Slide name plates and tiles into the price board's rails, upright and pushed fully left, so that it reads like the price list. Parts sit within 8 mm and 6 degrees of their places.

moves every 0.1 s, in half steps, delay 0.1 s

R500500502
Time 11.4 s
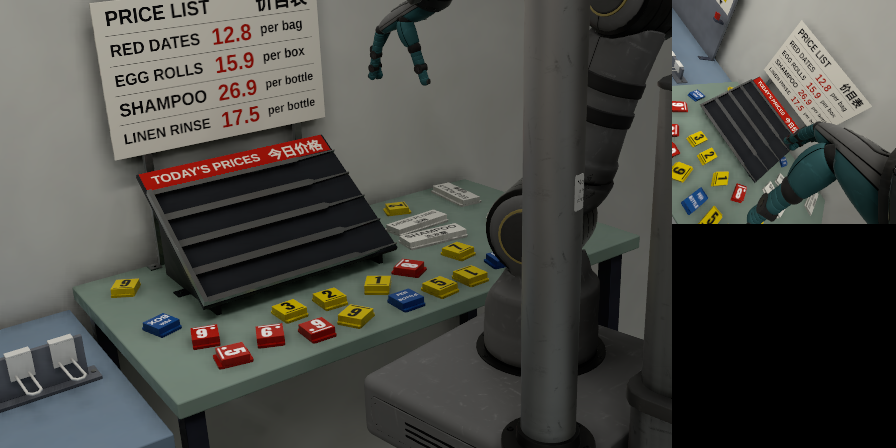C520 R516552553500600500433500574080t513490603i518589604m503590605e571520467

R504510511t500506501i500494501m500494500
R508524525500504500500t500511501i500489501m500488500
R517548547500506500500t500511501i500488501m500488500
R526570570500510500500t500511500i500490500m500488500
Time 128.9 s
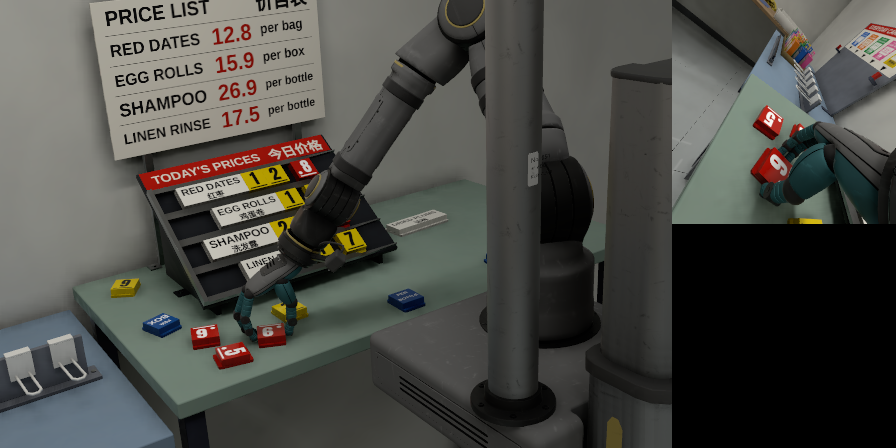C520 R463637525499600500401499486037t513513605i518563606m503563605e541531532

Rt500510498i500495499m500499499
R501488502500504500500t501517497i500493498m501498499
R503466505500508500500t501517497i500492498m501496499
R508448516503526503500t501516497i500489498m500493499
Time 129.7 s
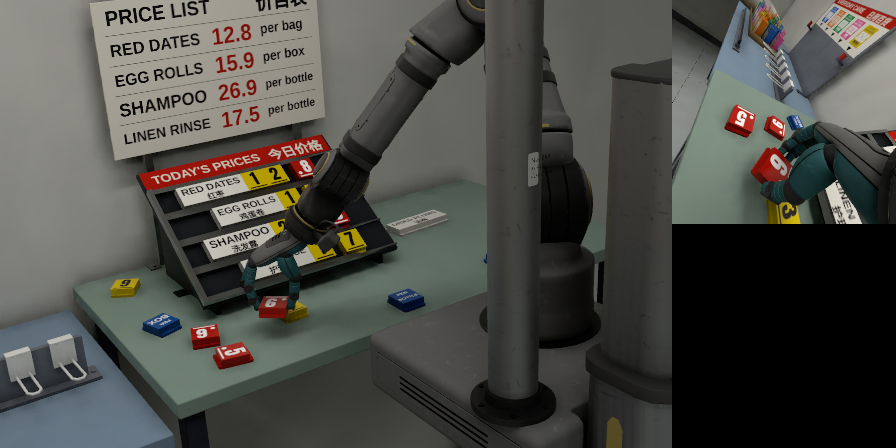C520 R466626531497600503402496519035t513515604i518562605m503562606e546524522

R533462568507602514500e504478448
R532464571506602516500e494484455
R532464573506602520500e490492473
R533464578505600522500e489498493
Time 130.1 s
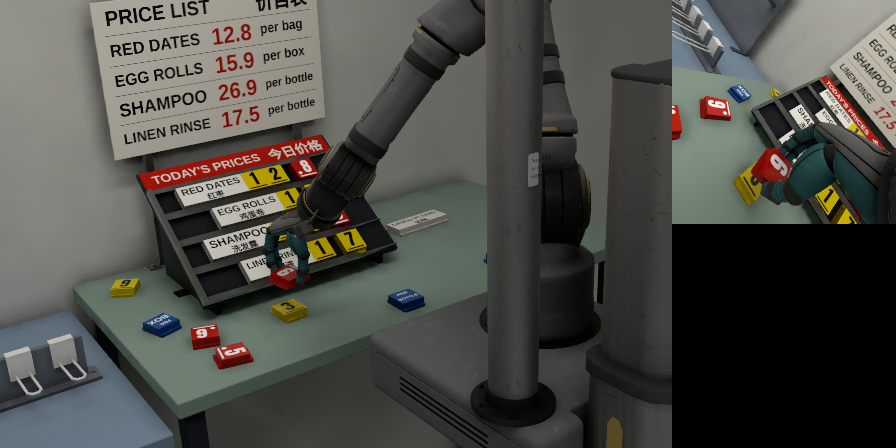C520 R470621541493599509426489566035t513515604i517562605m503562606e548520514

R536464583507600524500e488504514
R537464587504600526500e487510528
R540466592503600530500e489516536
R542466599502598533500
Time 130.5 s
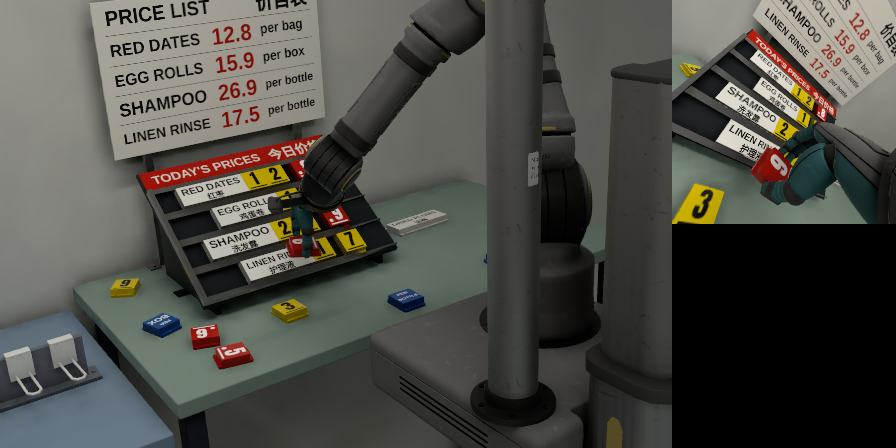C520 R477614557487597519486479597035t513515604i517562605m503562606e546520514

R546466608504598536500
R552464619503594540500
R557464631504592542500
R561466640506584545500
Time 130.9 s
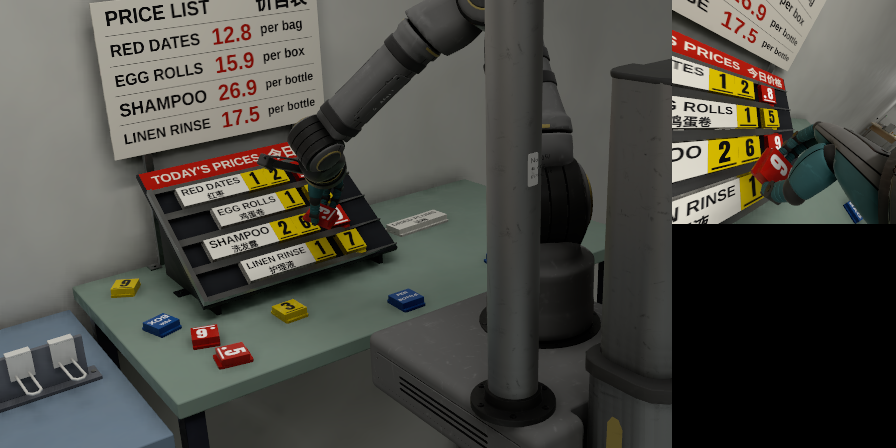C520 R484608576479593530545482587035t513515604i517562605m503562606e546523521

R561472648506572545500
R557484641509556541500e518534554
R546500626509538531500
R530514598509524521500
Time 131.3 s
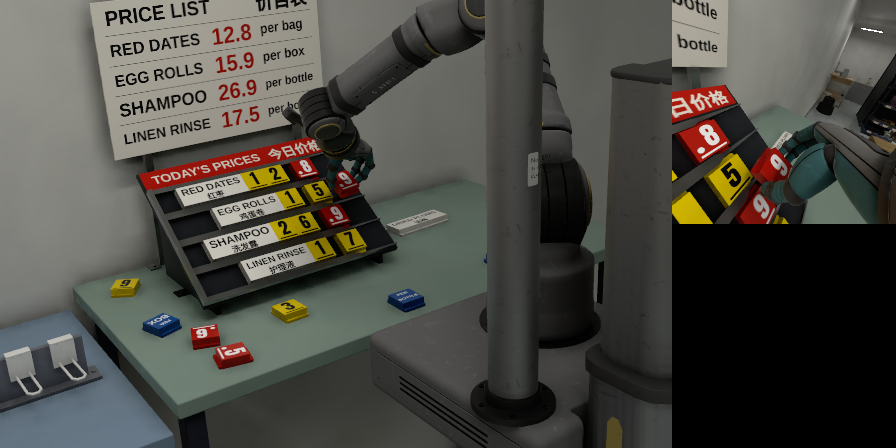C520 R494603601472586543580496560035t513515604i517562605m503562606e548528529

R515518565505512512500
R504516534
R503508515
R501504504502500500500
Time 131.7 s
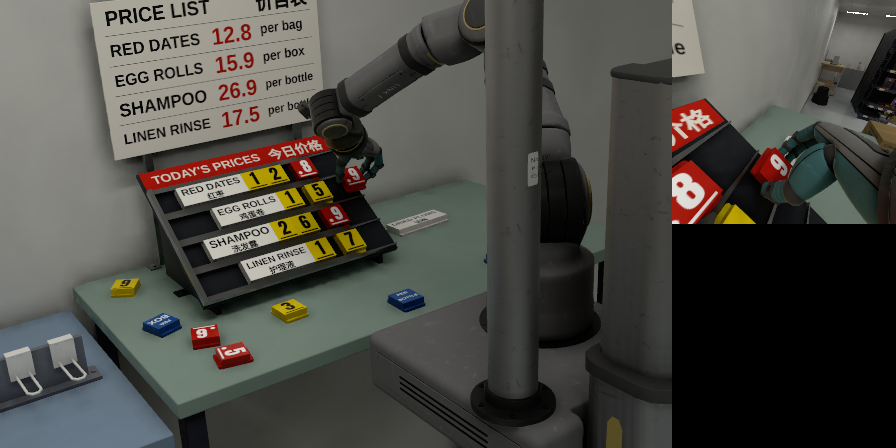C520 R497606612470582548584500554035t513515604i517562605m503562606e549533536

hold
hold
hold
R494510507
R488520514500498502500
